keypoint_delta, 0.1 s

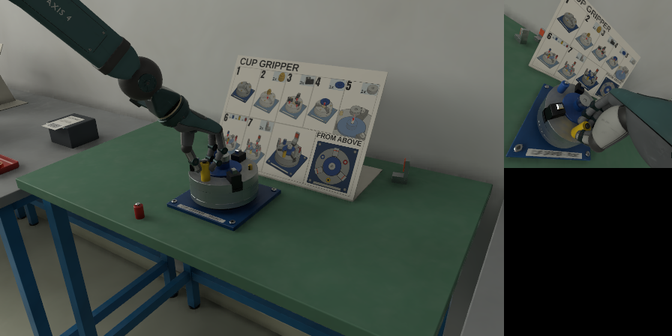R -110 390 828, 0 100 2, 86 -1 50, 10, tips 16 32 123, 25 56 125, 7 58 125. Base. Camera 505, -1 43 90, 100 3 0

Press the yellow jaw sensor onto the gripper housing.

R500497500509500506491500496t501514496i498492498m500492497 B500500500
